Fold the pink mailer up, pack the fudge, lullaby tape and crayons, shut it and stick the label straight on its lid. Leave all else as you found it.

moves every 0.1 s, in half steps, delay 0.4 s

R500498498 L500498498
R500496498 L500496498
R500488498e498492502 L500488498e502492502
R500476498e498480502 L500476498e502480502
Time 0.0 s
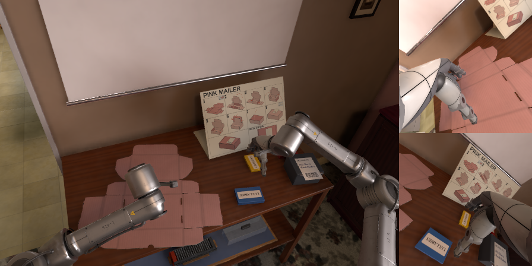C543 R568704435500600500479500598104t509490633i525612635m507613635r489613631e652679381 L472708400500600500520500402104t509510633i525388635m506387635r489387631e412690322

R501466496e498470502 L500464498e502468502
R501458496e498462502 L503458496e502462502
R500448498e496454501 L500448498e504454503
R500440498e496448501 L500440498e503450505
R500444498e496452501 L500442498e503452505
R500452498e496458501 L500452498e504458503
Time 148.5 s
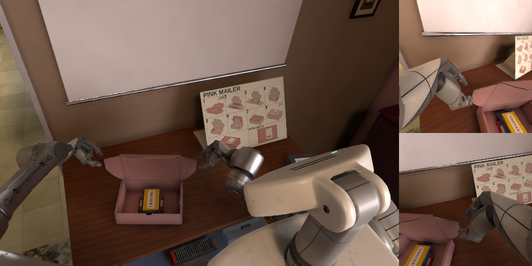C543 R515700429436577508513500599016t515528634i516573636m507547580r489544571e605721373 L427700427563577510516500401017t515472634i516426635m507453580r489457571e399643310

Rt500504500i500494500 Lt500497500i500504500
Rt500504500i500494500 Lt500497500i500505500
Rt501504500i501494500 Lt500497500i500505500
Rt501504500i501495499 Lt501497500i501505500
R503500496500502500500t501504500e503496507 L502500498500498500500t501497500i501505500
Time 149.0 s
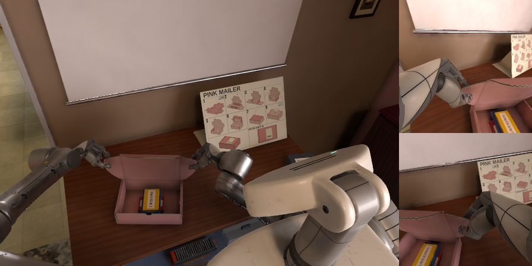C543 R509702428436577508513500599004t516535634i517564636m507547580r489544571e600721372 L433702426563577510516500401008t516467634i517432635m507453580r489457571e399643310

R502502490500516500500t500501500e496496510 L501504492498484502500t501497500i501505500
R501504484500530500500t500507497i501490497m500500499r500500499e485494508 L503506484498470502500t500497501i500505500
R498504477498536500500t501514495i502483494m500500497r500500497e473494506 L510502475500464500500t500497501i500504500
R496504473498536500500t502520492i504479491m500500496e466494507 L517500470502464498500t501496500e496550449
R495504471500538500500t502520492r500500497e454498497 L517504470502462498500t500497499
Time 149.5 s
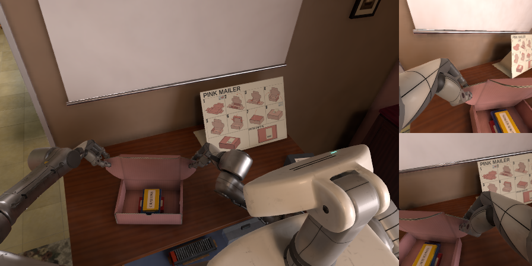C543 R508702428436577508513500599000t517540634i518557636m507547580r489544571e601721373 L433702426563577510516500401000t516463634i517439636m507453580r489457571e399643310

R491504470500540500500t502521492m500500497r500500497e440502480 L515504472502460498500t501492497i502510496r500500499
R488504472502540502500t502520493m500500497r500500497e436502471 L514502474503460496500t501486495i503518493m500500497r500500497
R484504471503538505500t502520493m500500497r500500497 L518502475505460493500t502481493i505524490
R482504473505536507500t502519492m500500497r500501497 L526504476508462491500t501482493m500500496r500500497
R478504476507536509500t502518493i504479491m500500497r500501497 L530504478510464489500t501483494m500500497r500500497
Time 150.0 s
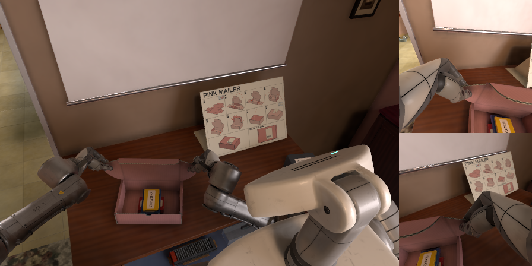C543 R508703423441576527542500591000t517541634i518554635m507547576r489544568e594720374 L434703422557577528544499410000t517459635i517442636m507453580r489457571e398648299

R475506480509534509500t501518493m500500497r500501497e449494478 L533504481512466490500t501484493i504523490m500500497r500500497
R471506481511532510500t501518493m500501497r500501498e448494473 L535504483512466490500t501484493m500500497r500499497
R470506483511522510500t501518493e461496479 L534504487512478490500t501484493m500500497r500499497
R470506487511508510500t501518493m500501498r500501499e479496493 L534504491512490490500t501484494m500500497r500499497
R469506493509500508500t501518493e492490515 L535504496509498491500t501484494m500500497r500499497
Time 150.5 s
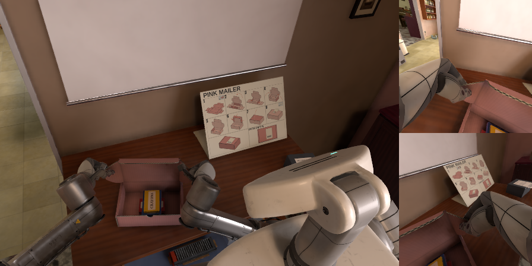C543 R505703417450572548569500572000t517542634i518556636m507547571r489545563e580721365 L437703416548573549572500430000t518456634i517442636m507453575r489457567e402666289

R466506495507498505500t501517493e492486525 L539502498509502495500t501484494m500499497
R472514485510496504500t501516494e501492520 L532510487511504496500t501485494i504526489r500499499
R482524473514494502500t501516494i505472489e511502506 L525522474517504497500t500487495m500499498r500498499
R488534462518494503500t501518493i505472489e520508499 L518532462518504499500t501484494m500499499
R488544460518492503500t502518493e523512494 L515542460520504499500t501484494
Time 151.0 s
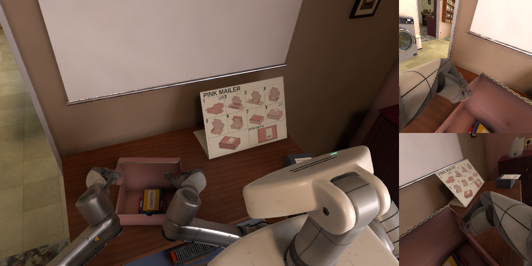C543 R499704414455563563581500559000t517543634i517559637m507548568r489546560e572719363 L443704413543563564583500444000t518456634i518439637m507453570r489455562e409682286

R492552462518492503500t502518493 L514550464519500497500t501483493
R493556466516492501500t502518493e525520472 L512558465517494495500t501483493
R494554475510494502500t502518493 L510558473513490494500t501484493
R495548483506494501500t502518493 L509554479507486495500t501484494e578560468
R500540490t502518493e518514475 L504546487503486494500t501484494
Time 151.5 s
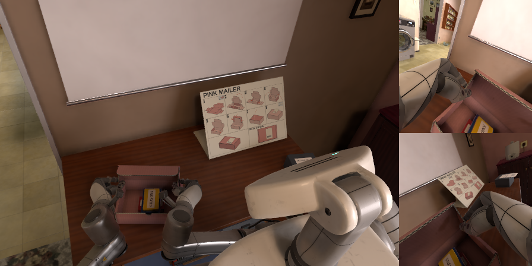C543 R496709408455553572582492557000t517542634i517563638m507548568r489546560e575720365 L447708407543554573583509445000t518456633i516434638m507451568r489453560e417694274

R503534492502494500500t502518493e520516465 L499540492503488494500t501484494
R501522494t502518493e515514472 L499528496501494496500t501483493
Rt502518493 Lt501482493i505527490
Rt502518493 L502508500498500500500t501482493
Rt502518493 L502506500t501482493
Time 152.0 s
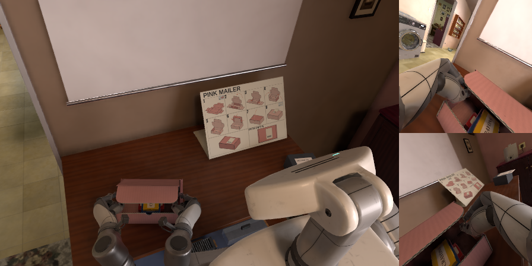C543 R496720402455544577582486556000t517542634i517563637m507548568r489546560e579724358 L447719400535544583589512456000t518456633i517437637m507451568r489453560e437711263

Rt502518493 Lt501482493
Rt502515495i504477492 Lt501484494i504523491
R502500498t500506498i501491498 Lt500487495i503520493
R506498499t500499500i498500500 Lt500490497i503518494
R507496497 Lt500492497i503517494
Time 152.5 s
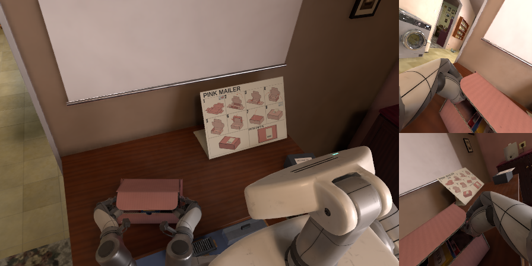C543 R497723401454544577581485556000t517542634i517562637m507548568r489546560e581725354 L446722400533542585591511460000t517456634i517439637m507451568r489453560e442714261

R511496496498494500500t500499500i499501500e516506488 Lt500493498i503515495
R513496480501484496500e534512477 Lt500493498i502514496
R515494460503472492500t499497500i499501499e553518470 Lt500494498i501513496
R523490461500466488500t499494500i499504498m500500502r500499503e566518478 Lt500494498i501512496m500500501r500501501
R532484477497466483500t499490500i499507496m500497505r500499506e569510497 Lt500494498
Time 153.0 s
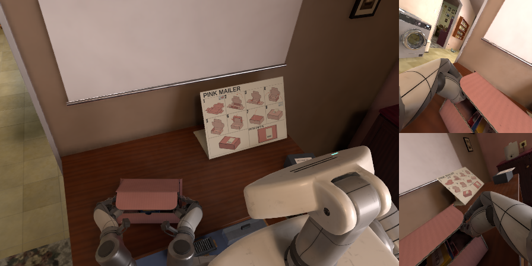C543 R498723401453544577581486557000t517541634i518564638m507548568r489546560e582726354 L446722400533542585591511460000t517457634i518439637m507451568r489453560e442714262

R538482490495468479500t498488500i499509496m500499507r500499506e568502519 Lt500493498i501508498m500501502r500501502
R539482496493468479500t498488500i499508499m500500504r500499506e564496533 Lt500493498
R537476498494470477500t498488500i500508501m500500503r500499505e555492537 Lt500492498
R533470499494470477500t498489500i500508502m500500502r500499504e540488539
R520454501494472475500t498489500i500509501m500500506e511486542 Lt500493498i501507498m500500501r500500501
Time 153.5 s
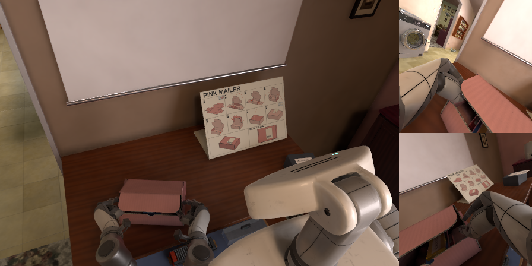C543 R501721394443548566567481572006t516536634i517568636m507548569r489545562e595729349 L447722400533542585591511459000t517459634i518442636m507451568r489454561e442714262

R505440505495476471500t498489500i500510500e478484547 Lt501493498
R495428507495478469500t498491500i500508500e449480551 Lt501493498
R491424509493478468500t499496500e434474554 Lt501493498
R481432507495478469500e422470554
R467442505497478469500t500502500e415466551
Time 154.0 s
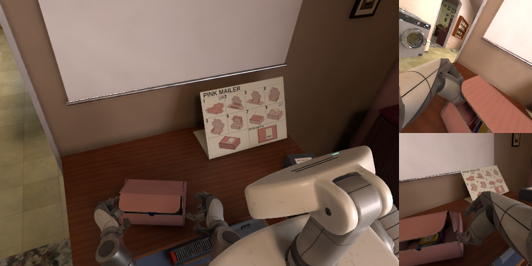C543 R510715392439566544538475589033t513516634i516584636m507547577r489544571e607727358 L447722400533542584591511459000t517459634i518442636m507452570r489454562e442714262

R447464504499480467500e412462542
R427482502499480467500e409458536
R415494500499480467500e412458528
R411498500501480468500
R409502501501480470500e419450523
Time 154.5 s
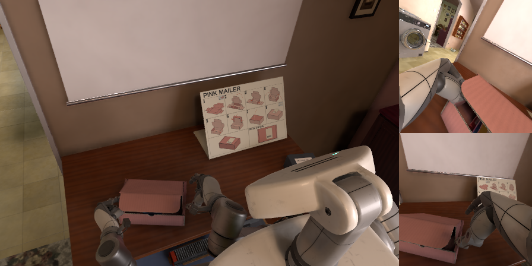C543 R506699394453583530511472595045t512508634i516592636m507547580r489544571e591720371 L447722400533542584591511459000t517459634i518442636m507452571r489454563e442714262

R411506502501480472500e431438537
R426518504501486480500e454442543
R446530505502492490500e478460535
R473526506e495482519
Re501494508
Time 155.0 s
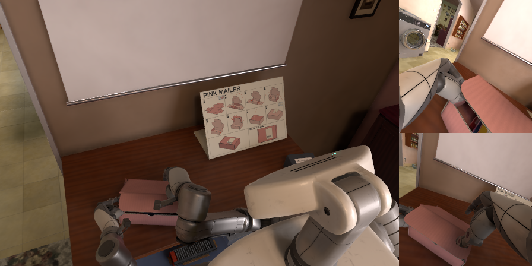C543 R485697394475594523486473595044t512509634i516592636m507547580r489544571e568709379 L447723400533542584591511459000t517459634i518442636m507452571r489454563e442714262

hold
hold
L500500498t501496499i501504499
L502498498t500499500i500501500
Lt500501500i500499500
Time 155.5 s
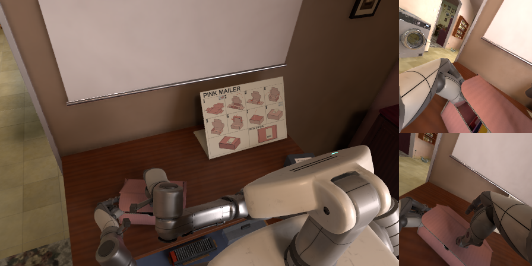C543 R473702395483596522477475594044t512509634i516592636m507547580r489544571e562700386 L447723400533542584591511459000t517459634i518442636m507452571r489454563e442714262

L503496496500502500500
L500496488501516504500t500501500i500499500
L498496477501530508500t500501500i500498500
L492498472501538508500t499504500i499493500
L492496472501538508500t499507499i498487498m500501504r500501504
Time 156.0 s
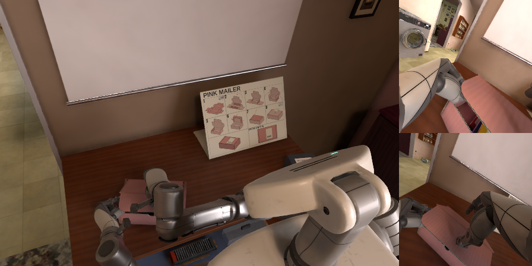C543 R473702395482596522477475594044t512509634i516592636m507547580r489544571e562700386 L447722400533542584591510459000t517460635i518441636m507452571r489454563e442714261

L487494478498538512500t498510498i497479497m500500506r500501505
L478492484495536515500t498513498i499483497m500500507r500501505
L471488493493534519500t498511499i500491500m500501504r500501504
L464488500488532522500t499507500m500500502r500501503
L465486506488530524500t500501501m500500502
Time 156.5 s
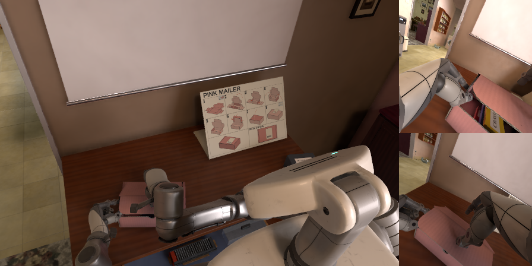C543 R473702395482596522477475594044t512509634i516592636m507547580r489544571e562700386 L446722394551545573576516437008t516468634i517434636m507453573r489455565e432705256

R500498500 L466488511490528525500t500498501i500501500
R488498498t500500499e488484510 L477492517494528525500t501497500
R476498496500502500500e477468519 L486494524496528528500
R468496497500504500500e470460520 L493496529499528528500t500499500
R468496499500504502500e470458520 L499498534501528529500
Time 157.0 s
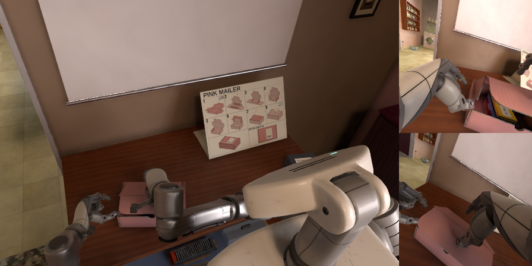C543 R473702395483596522477475594044t512509634i516592636m507547580r489544571e562700386 L438721393560560553551522417027t514480634i516421635m507453579r489456571e413683260

R468496497500504502500e471458518 L502500535503528529500
R468496499t500500501e469458515 L502500535503528529500
R468494497500502500500e468456513 L502500535503526529500e493492556
R470496497500504500500e472458512 L502500535503526529500
R482496499e481472507 L502500535503526529500
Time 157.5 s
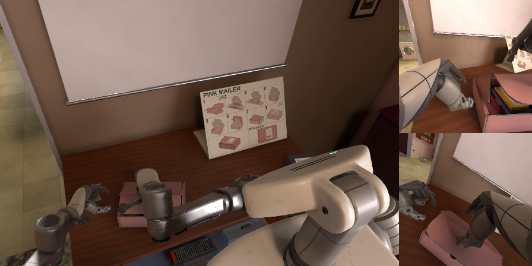C543 R466702395483596522479475594044t512509633i516592636m507547580r489544571e557693390 L435721400555574538523530407024t514477634i516421635m507453580r489456571e404671273

L502498535503528529500
R502498498 L502498535503528529500
L505498533503526529500
L505502533503526529500
L505504533503528529500
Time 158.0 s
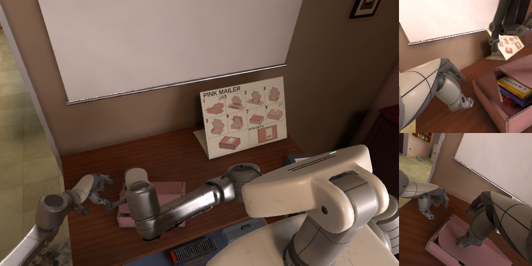C543 R458702395484596523482475595044t512509634i516592636m507547580r489544571e550683393 L435722409542586529492536407024t514477634i516421635m507453580r489456571e402668287

L507506534506528527500
L507508532506528527500
L511512530508528528500
Rt500501499 L513516531508528526500
L519520531508528526500
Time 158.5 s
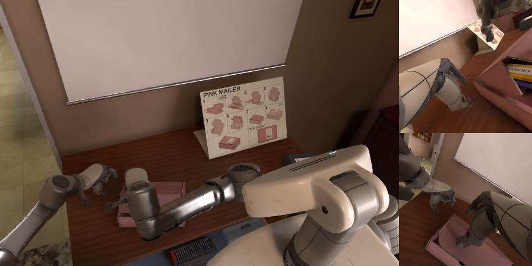C543 R458702395484596522482475595044t512509634i516592636m507547580r489544571e550683393 L435724418526594524461533414024t514477634i516421635m507453580r489456571e402665301

L526522527508526524500
L544518505507518517500
L555512485505510509500
L541502482
L518500491
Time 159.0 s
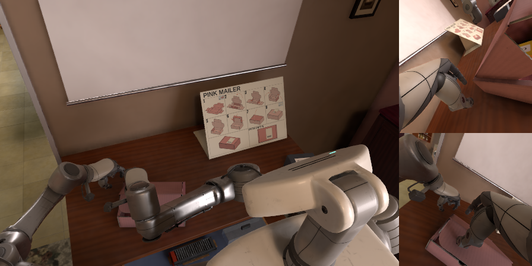C543 R458702395484596522482475595043t512510633i516592636m507547580r489544571e550683393 L437729426511596526434526430024t514477634i516421635m507453580r489456571e406667314

Rt500499501
hold
hold
hold
R506516491494494501500e510496512 L500496486500494500500
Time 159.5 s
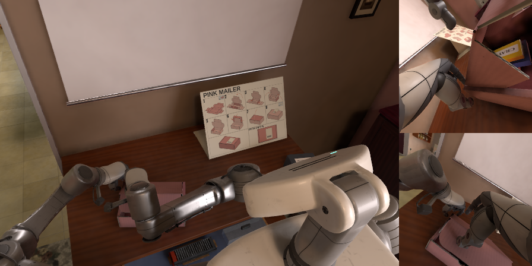C543 R459701395484596522482475595043t512510633i516592636m507547580r489544571e550683393 L445731425507596528428524435024t514477634i516421635m507453580r489456571e406667315

R508534485490490500500e521496520 L498496475500490500500
R509540493492492501500e521500518 L500496478
R505536507 L502498490
R503532521
R501528529498500500500
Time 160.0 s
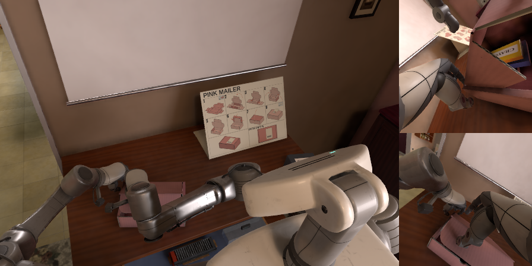C543 R459704394483597519479477595043t512510634i516592636m507547580r489544571e551683394 L445731423506596528430524433024t514477634i516421635m507453580r489456571e406667314

R503524533488500500500
R502520535480498501500
R501518531480500501500t500504500
R502518523488500500500 Li500502500
R502518512498500500500t500508500i500493500m500500499r500500499
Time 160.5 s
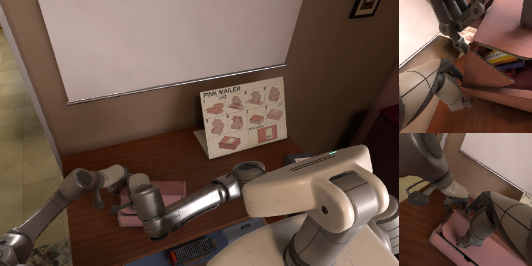C543 R459713397483597515477481596046t511507634i516592636m507547580r489544571e555684396 L444731421506596528431525432024t514477634i516421635m507453580r489456571e405666312

R503520505506500501500t500508500m500500498r500500498 Li500503500
R502524500510500500500t500508500m500500497r500500497 Li501503500
R503524494514500500500t500508500i500496500m500500497e499504496 Li501504500
R504520487514500500500t500508500e495502495
R504514478510500500500t500507500m500500498r500501498
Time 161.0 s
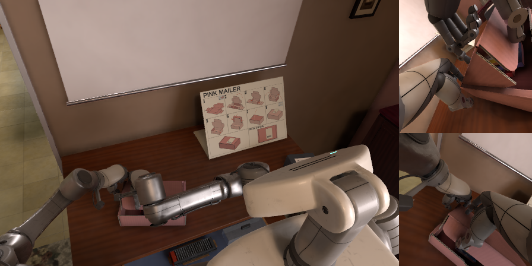C543 R459717402483598503477493597048t511505634i516591636m507547580r489544571e558686397 L444731421506596528431524432024t514477634i516420635m507453580r489456571e405666312

R503508482504500499500t500507500m500500498 Li501504499
Rt500506500i501493500m500500498r500501498 Li501504499
Rt500506500i501490500
Rt500506500
R503502496496500499500t500504500i501493500 L500496498
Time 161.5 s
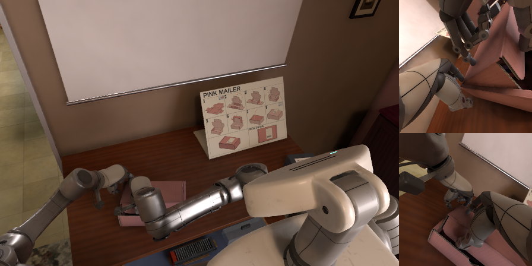C543 R459720400482597516477480595048t511506634i516593635m507547576r489544567e558687396 L444731422506596528431525432024t514477634i516421636m507453580r489456571e405666312

R505504495490498498500t500502500i500498500 L493490505i500503500
R508506491482498499500t500499500i500501500 L486484514500498500500
R508508489482498499500 L483476516
R508510489484500499500i500498500 L486472512i500499500
R506510489486500498500t500499500i500497500 L487468506i499498500
R506508489488500498500t499497500i499498501 L490468498
